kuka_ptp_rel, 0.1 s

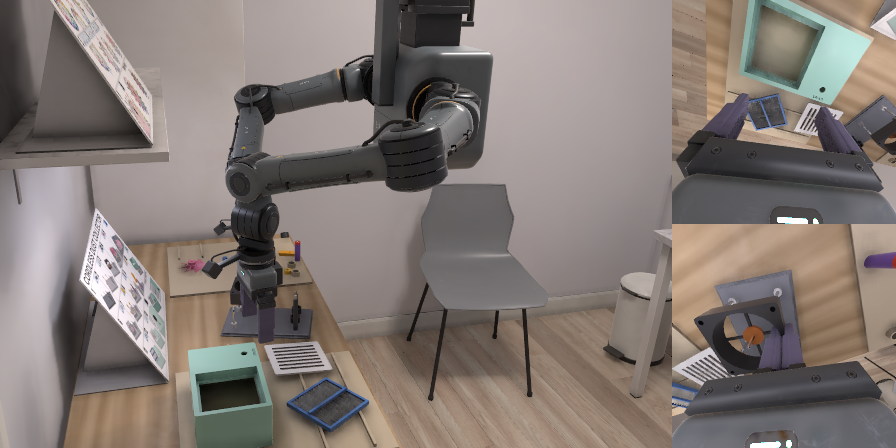R joints 79 15 -110 94 -68 -13 4, 410 -44 922, 0 0 -100, -26 -97 0, 5. L joints 93 61 -107 103 -76 -2 -39, 455 370 1038, 0 0 -100, 17 -98 0, 94. Torso joints 630. Base. Camera 582 1425 1653, -24 -90 -36, -97 24 2

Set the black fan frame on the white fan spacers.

R: PTP_REL {A1 -0.35, A2 0.12, A3 0.08, A4 -0.46, A5 0.27, A6 0.28, A7 -0.10}
R: GRIP(0.3)
